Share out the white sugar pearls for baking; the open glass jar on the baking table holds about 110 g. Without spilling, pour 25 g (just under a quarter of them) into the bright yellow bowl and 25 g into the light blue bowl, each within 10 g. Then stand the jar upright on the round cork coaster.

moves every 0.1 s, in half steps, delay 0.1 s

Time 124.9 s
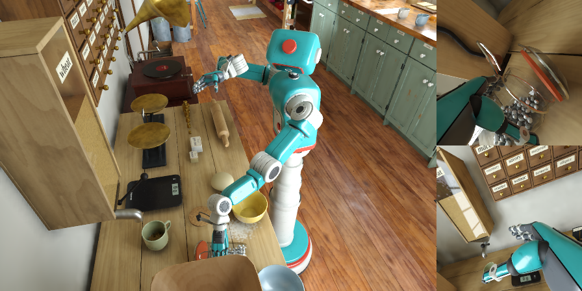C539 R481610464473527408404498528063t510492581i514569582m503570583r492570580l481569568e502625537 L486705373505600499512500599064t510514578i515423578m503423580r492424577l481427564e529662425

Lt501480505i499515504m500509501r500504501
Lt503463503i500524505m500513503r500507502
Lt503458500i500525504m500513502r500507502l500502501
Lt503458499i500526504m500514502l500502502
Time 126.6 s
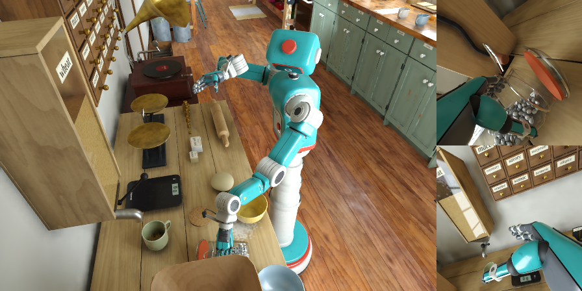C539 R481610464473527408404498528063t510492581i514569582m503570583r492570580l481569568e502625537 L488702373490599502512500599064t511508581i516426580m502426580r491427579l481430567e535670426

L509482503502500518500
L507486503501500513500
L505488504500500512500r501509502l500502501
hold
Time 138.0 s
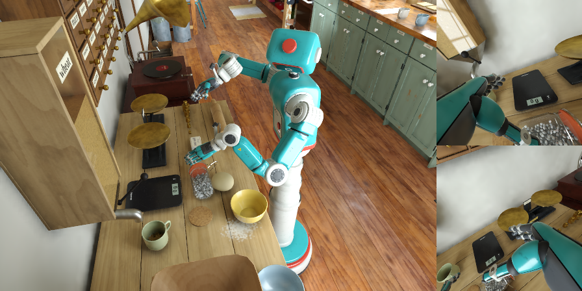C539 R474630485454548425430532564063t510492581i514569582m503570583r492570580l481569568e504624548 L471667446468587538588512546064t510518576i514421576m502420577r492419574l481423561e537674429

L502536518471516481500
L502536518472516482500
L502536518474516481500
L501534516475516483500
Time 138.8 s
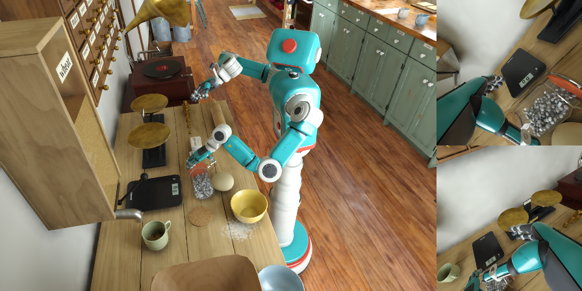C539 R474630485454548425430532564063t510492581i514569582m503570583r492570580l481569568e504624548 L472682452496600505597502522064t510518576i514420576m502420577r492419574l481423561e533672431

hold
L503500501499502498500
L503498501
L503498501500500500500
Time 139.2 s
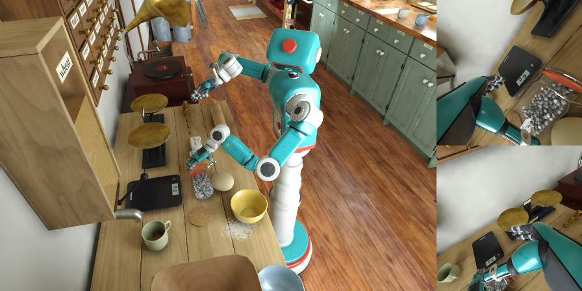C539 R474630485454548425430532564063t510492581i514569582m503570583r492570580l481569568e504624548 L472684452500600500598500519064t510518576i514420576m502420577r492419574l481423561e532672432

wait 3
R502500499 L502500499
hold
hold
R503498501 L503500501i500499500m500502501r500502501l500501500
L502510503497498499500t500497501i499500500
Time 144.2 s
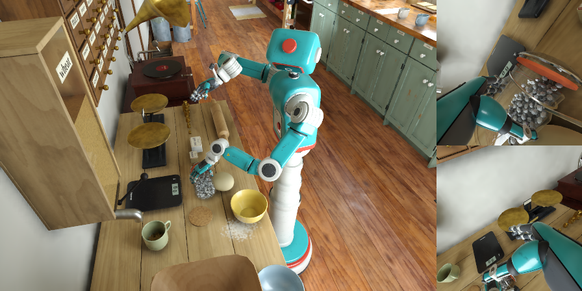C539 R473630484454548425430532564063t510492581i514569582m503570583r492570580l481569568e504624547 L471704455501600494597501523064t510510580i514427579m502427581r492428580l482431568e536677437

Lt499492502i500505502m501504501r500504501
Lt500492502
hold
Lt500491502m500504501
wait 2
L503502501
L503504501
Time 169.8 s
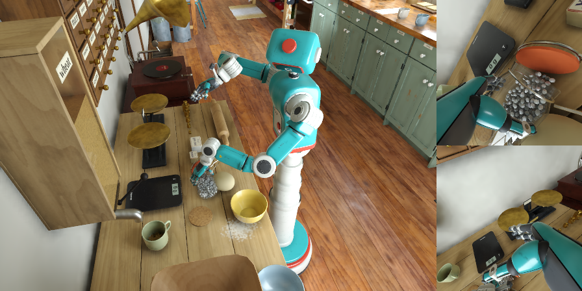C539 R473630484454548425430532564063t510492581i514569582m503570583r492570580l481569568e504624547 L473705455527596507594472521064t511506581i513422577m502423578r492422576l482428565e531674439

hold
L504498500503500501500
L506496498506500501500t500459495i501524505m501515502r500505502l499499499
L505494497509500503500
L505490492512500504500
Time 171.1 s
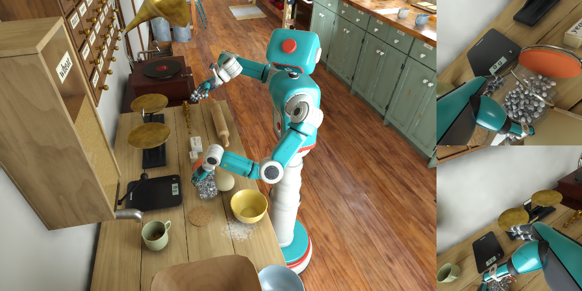C539 R473630484454548425430532564063t510492581i514569582m503570583r492570580l481569568e504624547 L474701451522593530595473514064t509506581i514423577m503422578r492422576l482427565e535675433

Lt502460496r500506502
hold
hold
Lt503460496
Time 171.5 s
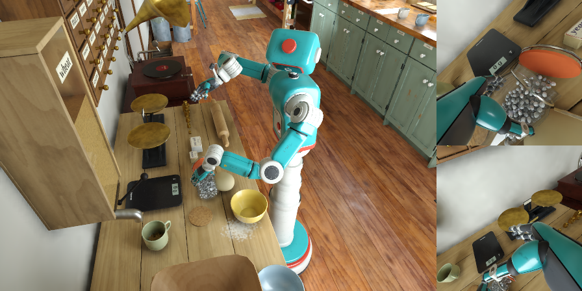C539 R473630484454548425430532564063t510492581i514569582m503570583r492570580l481569568e504624547 L474701452522593531595473514064t508506581i514423577m503422578r492423576l482427565e536675433

hold
Le495484484
Le493474471
Lt504460496i499523505r500505502e492472469
Le491472475
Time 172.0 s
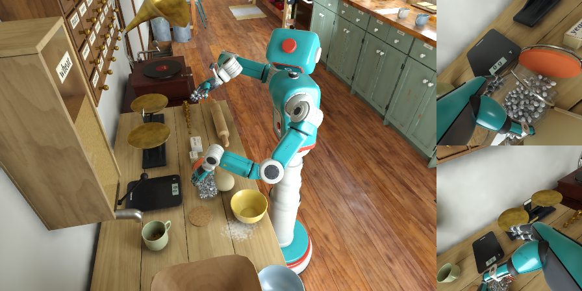C539 R473630484454548425430532564063t510492581i514569582m503570583r492570580l481569568e504623547 L474701452522593530595473514064t509506581i514423577m503422578r492423576l481427565e535672429

hold
Li500524505l500502501
hold
hold
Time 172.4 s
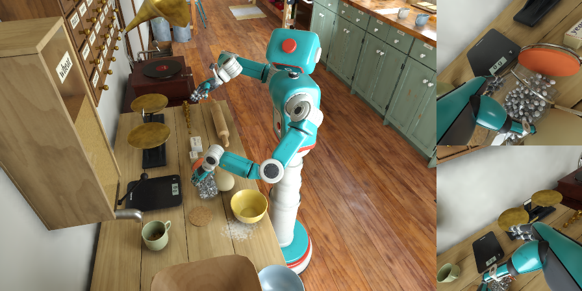C539 R473630484454548425430532564063t510492581i514569582m503570583r492570580l481569568e504623547 L474701452522593531595473514064t511506581i513423577m502422578r492423576l482429566e535669426

L503490498506500498500
L504486495512502497500t500460495l500499499
L505482492516504495500t499459495i500525505m501517503r500505502l500502501
L506480491519506492500t498460491i500530504m500522503r500506502l500504502
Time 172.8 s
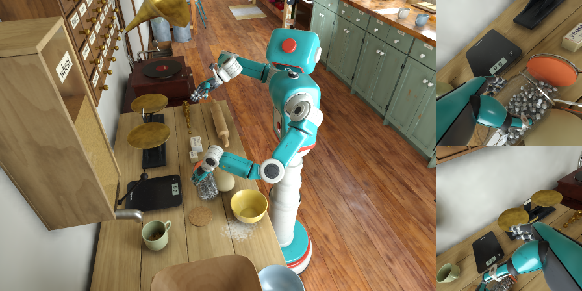C539 R473630484454548425430532564063t510492581i514569582m503570583r492570580l481569568e504623547 L474699451524590535595470512062t512498583i514426579m503426579r492425577l482430567e535669425

L510476489523506492500
L510472486527504490500t500463492i500527504m500520502r500503501l499503502
L515476486528502484500t503479486i499525495m500524498r500509502l499503501
L515474486529498482500t504487489i499525491m500525496r500509502l499503501
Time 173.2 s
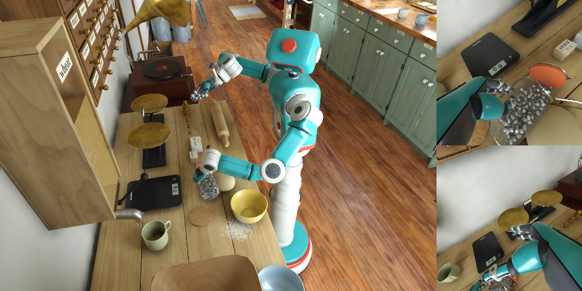C539 R473630484454548425430532564063t510492581i514569582m503570583r492570580l481569568e504623547 L475693448531581550593463503005t510462576i514452584m503442582r492430579l482436570e534666424

L517472486527492480500t503491491i499519490m500524495r500508502l500501500
L514476489520490483500t503491493i499517492m500512497r500507501l500507502
L507486496t503491494i498512495m500507498r500505500
Lt499520510i499491504m499495503r500499499l500504501
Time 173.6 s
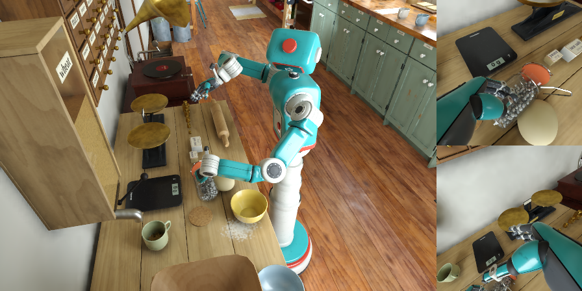C539 R474629484454548425430532564063t510492581i514569582m503570583r492570580l481569568e504623547 L478688446537568563588452500000t510458572i514468578m503464580r492441581l482441572e534664422

Lt500515510i500495505m500500503r500503499l500505500
Lm500501502r500504500
Lt500510507i499502501m500503501r500505500l500504500
Lt500508505i499505500m500504500r500505500l500504500
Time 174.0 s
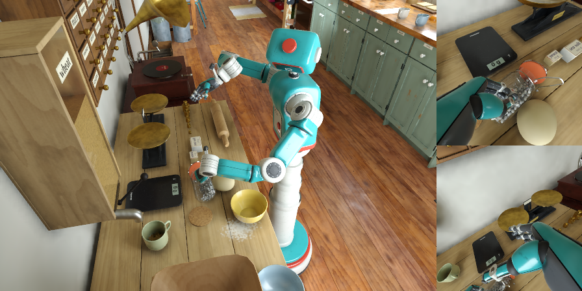C539 R473630484454548425430532564063t510492581i514569582m503570583r492570580l481569568e504624547 L477688446537568563587451501000t509463578i515463583m503465583r492444580l482448572e533664422

Lt500505501i500505498m500502499r500514500l500514500
Lt500503500i500506498m500502499r500522500l500517500
Lt500502500r500518500
hold
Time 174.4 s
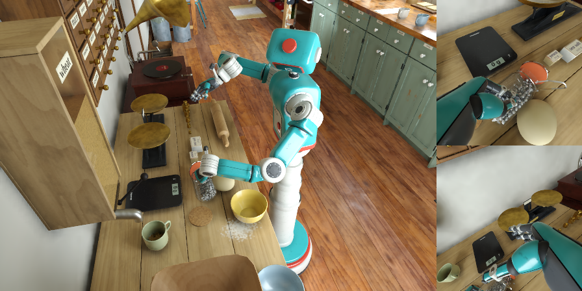C539 R473630484454548425430532564063t510492581i514569582m503570583r492570580l481569568e504624547 L477688446537568563587451501000t509466579i515465583m502467582r491462581l481462573e533664422

hold
hold
Li500502499
hold
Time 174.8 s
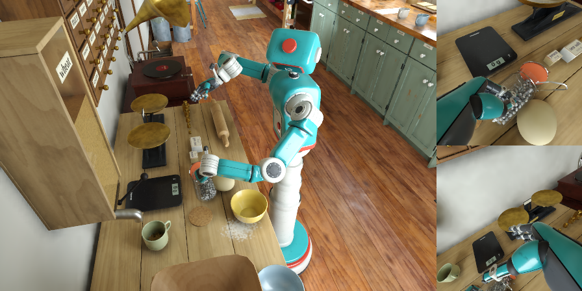C539 R473630484454548425430532564063t510492581i514569582m503570583r492570580l481569568e504624547 L477688446537568563587451501000t509466579i515466583m502468582r492468581l482466572e533664422

Lt500502500
hold
Lt499502500
hold
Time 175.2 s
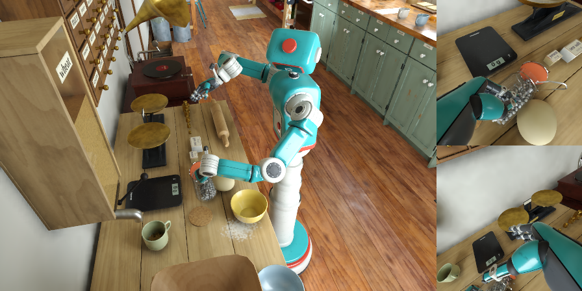C539 R473630484454548425430532564063t510492581i514569582m503570583r492570580l481569568e504624547 L477688446537568563587451501000t509466579i515466583m502468582r492468581l482466572e533664422

Li500501500m500501500
hold
hold
hold
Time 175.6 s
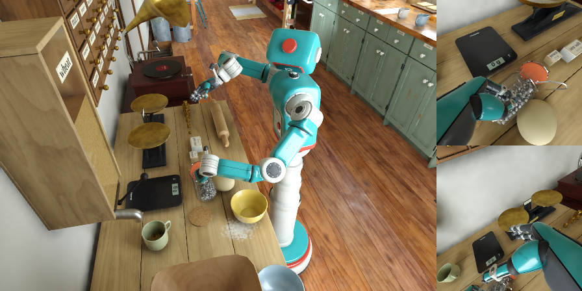C539 R473630484454548425430532564063t510492581i514569582m503570583r492570580l481569568e504624547 L477688446537568563587451501000t509466579i516466583m502468582r492468581l482466572e533664422

hold
hold
hold
hold
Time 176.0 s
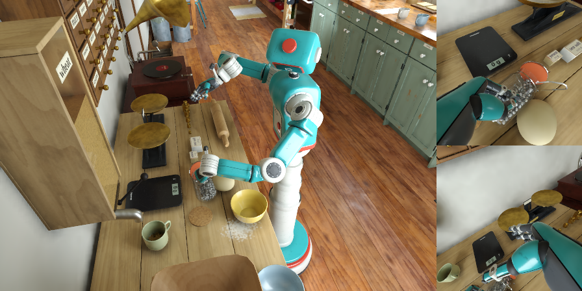C539 R473630484454548425430532564063t510492581i514569582m503570583r492570580l481569568e504624547 L477688446537568563587451501000t509466579i516466583m502468582r492468581l482466572e533664422

hold
hold
L501498502497500499500t499504501i501500500m500499500r500498500l499499500
L499498503494502499500t498521504i501486502m499482503r498481503l495484501
L498498504490502499500t498546499i501465499m499461499r498458497l495463493
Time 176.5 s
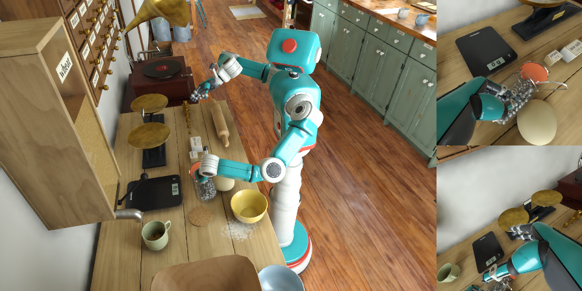C539 R473630484454548425430532564063t510492581i514569582m503570583r492570580l481569568e504624547 L477688446537568563587451501000t510466579i516466583m502468582r492467580l482466572e533664422

L496498505486504500500t499554491i500450488m500451490r499452490l499456483
L493498507480504499500t500540486i499459485m502461485r501464486
L489500509475506497500t501520488i498477487m502479488r502482489l501486488
L487500509472506497500t504507494i498490492r502493494l501495494
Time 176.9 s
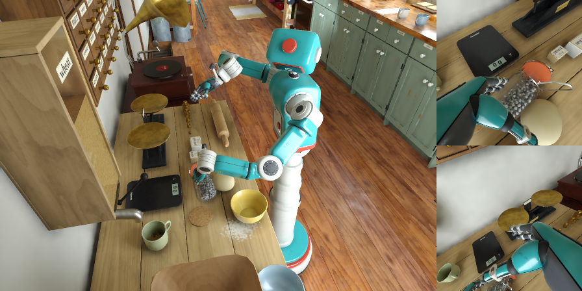C539 R473630484454548425430532564063t510492581i514569582m503570583r492570580l481569568e504624547 L476688446539574555587451504064t508519575i517421577m502420576r490419574l478422560e531662424

L487500509471506495500t504503498
L488500510469508496500
L486500511468508495500t499500500i499498497
L485500510466508496500t500500499i499498497
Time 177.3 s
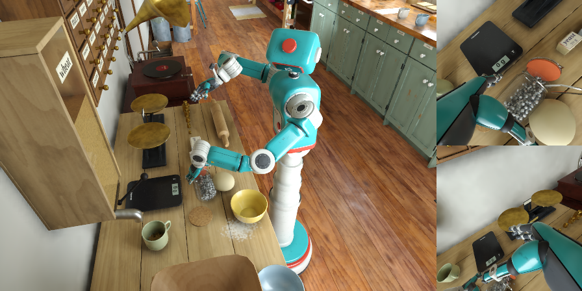C539 R473630484454548425430532564063t510492581i514569582m503570583r492570580l481569568e504624547 L472689448544582536586450510064t512525570i515413572m503412571r492412568l479417554e525659428

L485502510466508496500t498500499i499498497
L485502510469508496500t498500499i500498497
L487500509469508496500t499500499i500498497
L489500509472508497500t501500500i500498497
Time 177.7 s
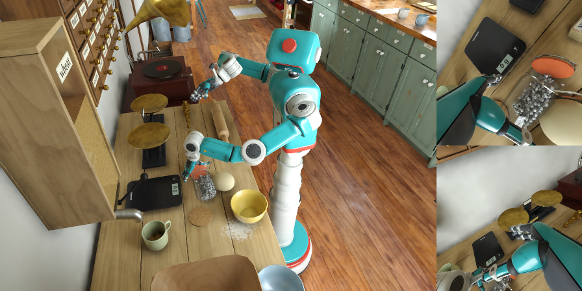C539 R473630484454548425430532564063t510492581i514569582m503570583r492570580l481569568e504623547 L468690449548587513585450517064t510525570i514413572m503412571r492412568l479417554e519654435

L491502508475506497500t501500500i500499497
L493502507477504498500
L496500505482504498500i500500499
L499498503487504499500i500501500
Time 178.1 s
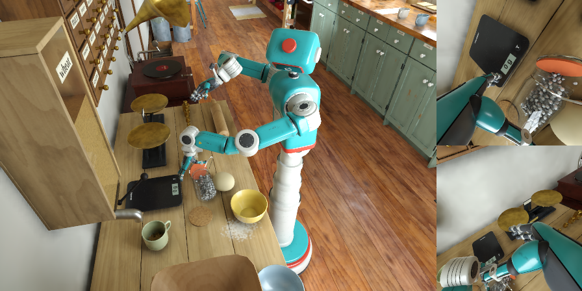C539 R473630485454548425430532564063t510492581i514569582m503570583r492570580l481569568e504623547 L465690450550586494585452523064t511525570i514412570m503412571r492412568l479417554e515650443

L503498501493502500500i500501501
L507502500
L511508502498500501500
L514512503
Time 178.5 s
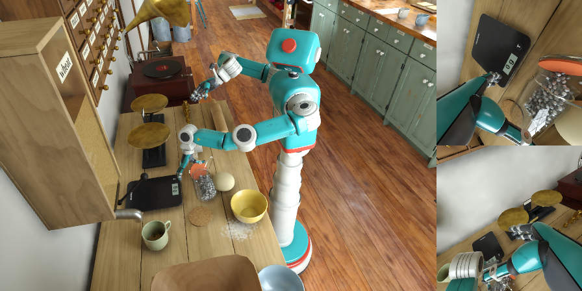C539 R473630485454548425430532564063t510492581i514569582m503570583r492570580l481569568e504623547 L464691450551585488585453524064t511525570i514413570m503412571r492412568l479417554e514649446

L516516502
L518518502
L518518502
L516516502
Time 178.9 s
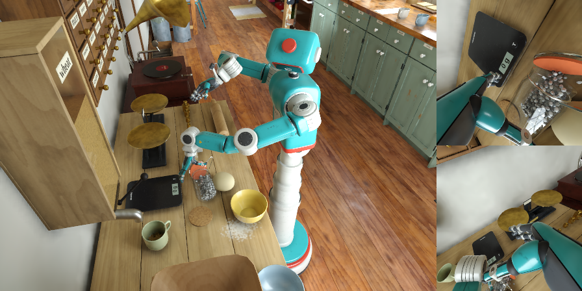C539 R473630485454548425430532564063t510492581i514569582m503570583r492570580l481569568e504623547 L466694451550585487585453524064t511525570i514413570m503412571r492412568l479417554e516652444

L513512501
L508506502
hold
hold
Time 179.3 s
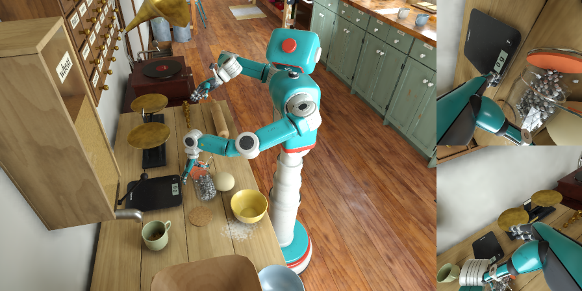C539 R473630485454548425430532564063t510492581i514569582m503570583r492570580l481569568e504623547 L468697451551585487585453524064t511525570i514413570m503412571r492412568l479417554e517655443

hold
hold
hold
L509498499
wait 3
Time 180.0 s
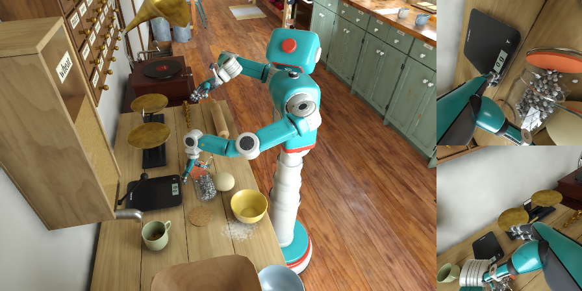C539 R473630485454548425430532564063t510492581i514569582m503570583r492570580l481569568e504623547 L468697451550585487585453524064t511525570i514413570m503412571r492412568l479417554e517655443

L507504500
L511510502
L517516504
L519522504
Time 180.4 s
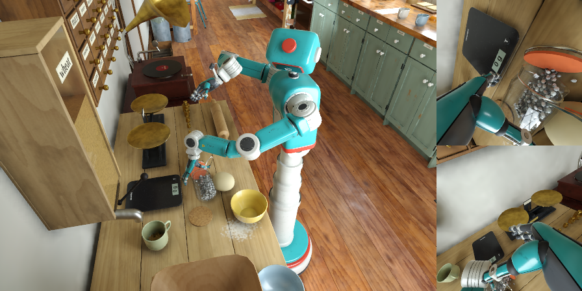C539 R473630485454548425430532564063t510492581i514569582m503570583r492570580l481569568e504623547 L469699451550585487585453524064t511525570i514413570m503412571r492412568l479417554e517656443

L517522504500502500500
L515520505
L512514504
L511510502
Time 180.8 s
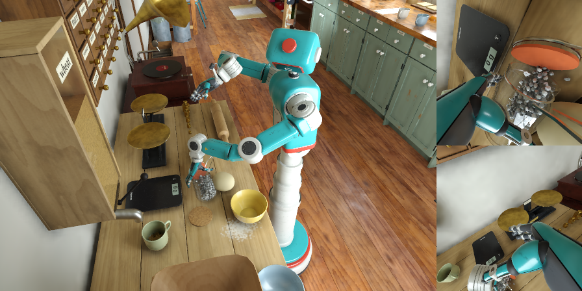C539 R473630485454548425430532564063t510492581i514569582m503570583r492570580l481569568e504623547 L471703452550585487585453524064t511525570i514413570m503412571r492412568l479417554e519659442

L507506500
hold
hold
L506498501
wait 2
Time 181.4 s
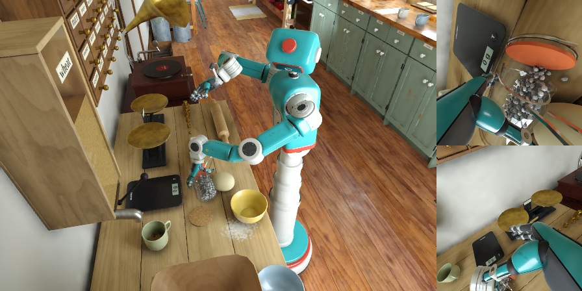C539 R473630485454548425430532564063t510492581i514569582m503570583r492570580l481569568e504623547 L472705453550585487585453524064t511525570i514413570m503412571r492412568l479417554e520660441

hold
Lt499496504i500505504m500505504r500505504l501503504
L504498500
Li500505504m500505504r500505504
Lt500498502i500506504m500505504r500505504l501503504
Li500501500m500505503r500505504l501504504
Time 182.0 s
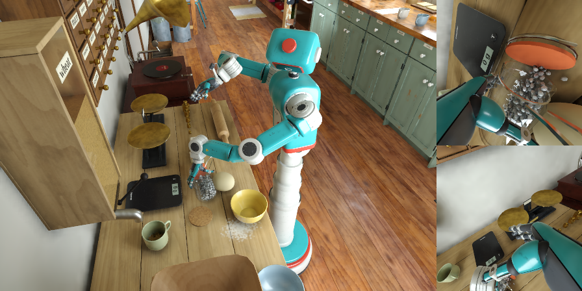C539 R473630485454548425430532564063t510492581i514569582m503570583r492570580l481569568e504623547 L472705453550585487585453524064t510521573i514417574m503417574r492417572l480420558e520660441

Lt500498501m500505503r500506504l501504504
Lt500497502m500505503r500506504l501505504
Lt500497502m499500500r500506503l500506504
Lt500497502i500499499m500499499r500507503l500505504
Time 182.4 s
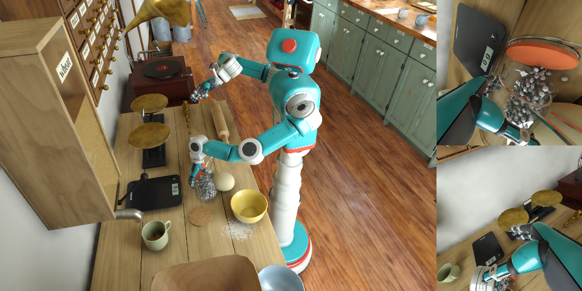C539 R473630485454548425430532564063t510492581i514569582m503570583r492570580l481569568e504623547 L472705453550585487585453524064t510519575i514418574m503422578r492423577l482425563e520660441

Lt500497502r500507502l500504503
Lt500496502i500498499l500504503
Lt500496502r500499500l500504503
Lt500496502r500499500l500504502
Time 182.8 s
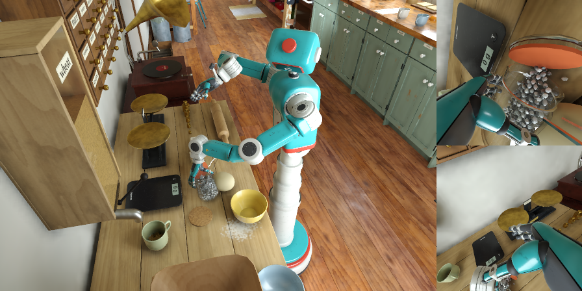C539 R473630485454548425430532564063t510492581i514569582m503570583r492570580l481569568e504623547 L472705452550585487585453524064t510515578i514417573m503421577r492429579l482431567e520660441

Li500501501m500501500r500495497l500493495
Lt501493502i500504502m500502501
Lr500497498
Lt501492502i500504503m500503502r500501500l500499500
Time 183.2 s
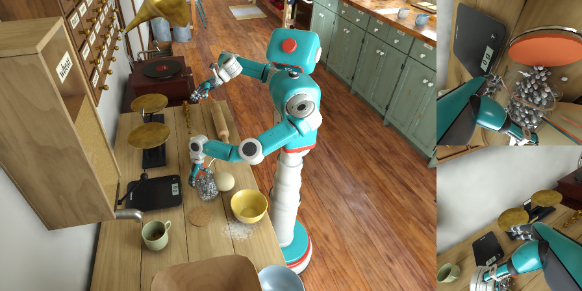C539 R473630485454548425430532564063t510492581i514569582m503570583r492570580l481569568e504623547 L472705453550585487585453524064t509512579i514417574m503422577r492425577l482428565e520660441

Lt501493502i500503502m500503501r500501500
Lt501492502i500503502
Lt501490502i500503501m500503501
L504498500t501489502i500503501
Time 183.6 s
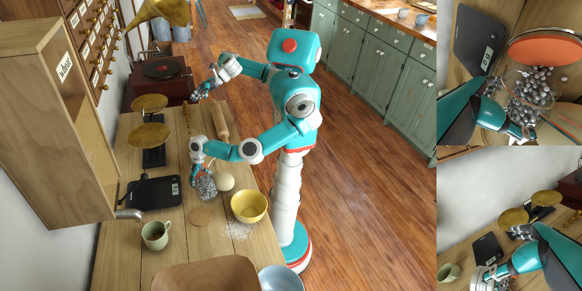C539 R473630485454548425430532564063t510492581i514569582m503570583r492570580l481569568e504624547 L472705453551585487585453524064t509509580i514422576m503424579r492425577l482428565e520660441

Lt501488502i500503501m500504501
Lm500505501
hold
Li500503502
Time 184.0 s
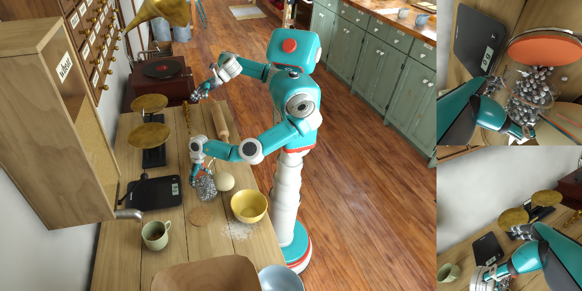C539 R473630485454548425430532564063t510492581i514569582m503570583r492570580l481569568e504624547 L472704453551585487585453524064t509508580i514423577m503423579r492425577l482428565e520660441

Lt501494502i500502501m500503501
Lt500501500i500500499m500500501
Lt499502499i500498498m500498498r500498499l500498498
Lt504504499i500495497m500496497r500495497l500497498
Lt501504499m500496497
Lt501504498i500500501l500495495
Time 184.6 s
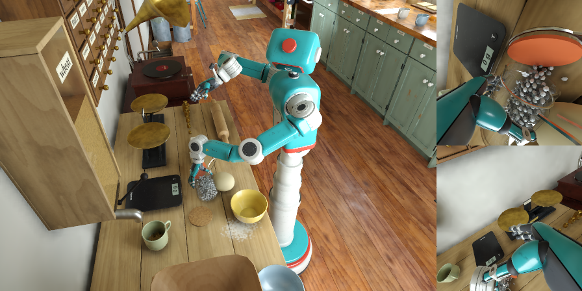C539 R473630485454548425430532564063t510492581i514569582m503570583r492570580l481569568e504624547 L472705453550585487585453524064t509510579i514421575m503422577r492423575l482427565e520660441

Lt501506497i500501501m500498499r500498499l499493493
Lt499506496i500500501r500498499l499495495
Lt499505496i500499499r500498499
hold
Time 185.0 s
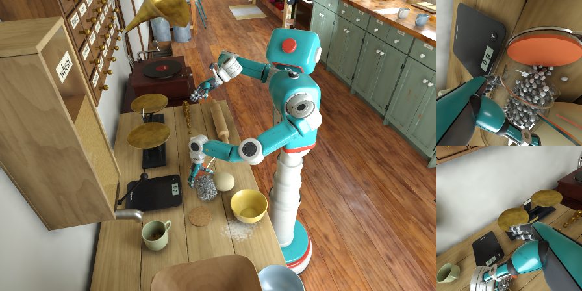C539 R473630485454548425430532564063t510492581i514569582m503570583r492570580l481569568e504623547 L472705453550585487585453524064t511517576i514419575m503418575r492419573l481421559e520660441

Lt500501499i500499499m500499500
Lt500501500
L504498500499500503500
L506498501497500507500
